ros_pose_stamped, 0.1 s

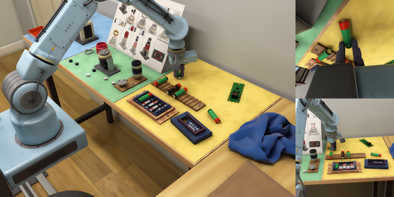R 602 -137 864, 0 0 -100, 86 -52 0, 16. Camera -147 -903 1549, 49 63 -60, 76 -65 -6
pose: {position: {x: 0.6017, y: -0.1366, z: 0.8642}, orientation: {x: 0.871, y: 0.491, z: 0.000, w: 0.002}}
gripper: {position: 0.0158}

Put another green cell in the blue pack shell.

pose: {position: {x: 0.5990, y: -0.1374, z: 0.8837}, orientation: {x: 0.876, y: 0.482, z: 0.000, w: 0.002}}
gripper: {position: 0.0000}
